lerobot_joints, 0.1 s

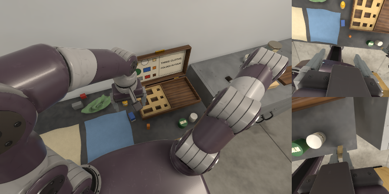R joints 57 37 30 105 0 7 -59, 241 -465 61, 0 -1 -100, 5 -100 1, 17. L joints -44 7 -1 120 0 55 44, 286 -27 356, 0 0 -100, 0 -100 0, 94. Torso joints 832. Base. Head -14 57. Camera 9 -21 834, 52 -13 -84, -25 -97 0
{"right_j1.pos": 56.6, "right_j2.pos": 37.4, "right_j3.pos": 30.5, "right_j4.pos": 104.7, "right_j5.pos": -0.4, "right_j6.pos": 6.9, "right_j7.pos": -59.0, "right_grip.pos": 18, "left_j1.pos": -43.5, "left_j2.pos": 7.0, "left_j3.pos": -1.4, "left_j4.pos": 119.6, "left_j5.pos": 0.0, "left_j6.pos": 54.8, "left_j7.pos": 43.5, "left_grip.pos": 100, "t1.pos": 832.1, "forward.pos": 0.0, "left.pos": 0.0, "turn_left.pos": 0.0, "pan.pos": -14.3, "tilt.pos": 57.3}

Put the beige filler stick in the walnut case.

{"right_j1.pos": 56.5, "right_j2.pos": 31.7, "right_j3.pos": 28.8, "right_j4.pos": 108.1, "right_j5.pos": -0.3, "right_j6.pos": 11.1, "right_j7.pos": -58.9, "right_grip.pos": 13, "left_j1.pos": -43.5, "left_j2.pos": 7.0, "left_j3.pos": -1.4, "left_j4.pos": 119.7, "left_j5.pos": 0.0, "left_j6.pos": 54.8, "left_j7.pos": 43.5, "left_grip.pos": 100, "t1.pos": 832.1, "forward.pos": -0.1, "left.pos": 0.1, "turn_left.pos": 0.0, "pan.pos": -14.3, "tilt.pos": 57.3}
